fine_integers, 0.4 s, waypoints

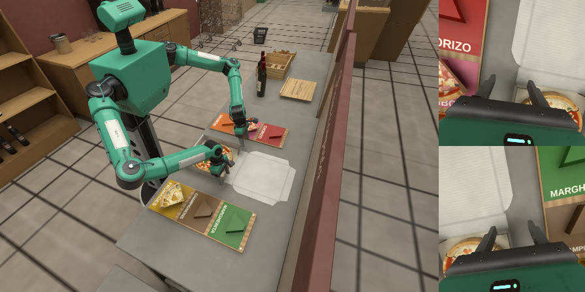R 611 -153 76, 24 1 -97, -3 -100 -2, 70. L 613 147 77, 24 0 -97, 1 -100 0, 71. Base. Camera 916 -741 984, -34 62 -71, 90 43 -5
61093,-15330,7564,-31060,433,-3773,6973,61275,14718,7683,31170,174,3746,7073,0,0,0

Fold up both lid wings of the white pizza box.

76196,-14376,6278,-30795,1432,-3394,6973,76266,13564,6259,30886,1175,3278,7073,1,3,1
